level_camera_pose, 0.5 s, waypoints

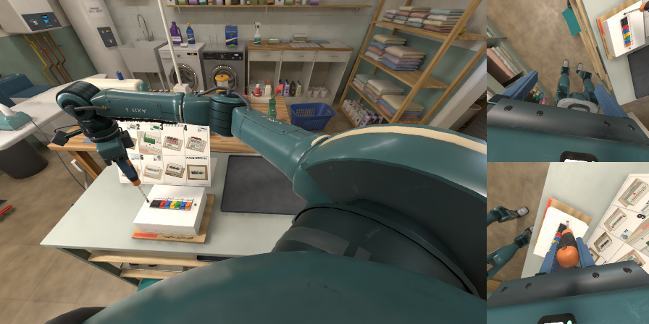R -335 365 344, -2 100 0, -56 -1 83, 32. L -334 163 24, 0 100 0, 70 1 71, 109. Base. Head -45 44. Camera 625, 0 70 72, 100 0 0
R416591336498600500444499583032 L416541256500600500570501571109 B500500500 E500500

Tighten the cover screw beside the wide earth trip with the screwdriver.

R416592334499600500554501584000 L416540256500600499570501571110 E503500
